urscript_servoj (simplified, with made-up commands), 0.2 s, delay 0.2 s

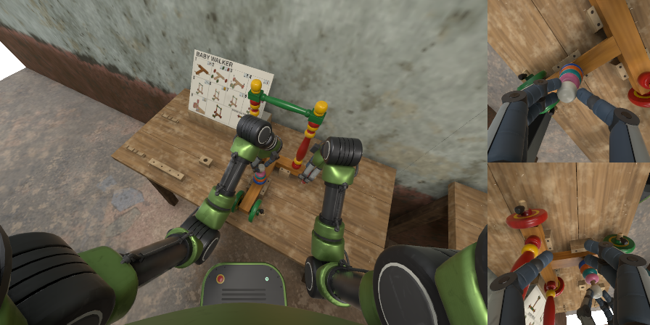R joints 5 1 133 -4 -97 -153, 470 -232 206, 4 24 -97, -87 49 8, 44, tips 0 -31 145, 12 30 147, -12 30 147. L joints -33 20 107 17 -97 150, 498 -71 200, 1 11 -99, 37 -93 -10, 22, tips 0 19 144, 12 -18 147, -12 -22 147. Torso joints 589. Base. Head 0 57. Camera 103 -1 841, 54 0 -84, 0 -100 0
right: servoj([0.0929, 0.0233, 2.3209, -0.0761, -1.6932, -2.6660])
right: rq_move(167)
right: set_thumb([0.000, -0.031, 0.145])
right: set_index([0.012, 0.030, 0.147])
right: set_middle([-0.012, 0.030, 0.147])
left: servoj([-0.5727, 0.3550, 1.8649, 0.3045, -1.6861, 2.6188])
left: rq_move(210)
left: set_thumb([0.000, 0.019, 0.144])
left: set_index([0.012, -0.018, 0.147])
left: set_middle([-0.012, -0.022, 0.147])
set_torso([0.589])
set_base([0.000, 0.000, 0.0000])
set_head([-0.0009, 1.0015])

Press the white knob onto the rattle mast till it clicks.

right: rq_move(166)
right: set_index([0.012, 0.029, 0.147])
right: set_middle([-0.012, 0.029, 0.147])
left: servoj([-0.5731, 0.3685, 1.8834, 0.3003, -1.7134, 2.6293])
left: rq_move(184)
left: set_thumb([0.000, 0.026, 0.145])
left: set_index([0.012, -0.026, 0.147])
left: set_middle([-0.012, -0.026, 0.147])
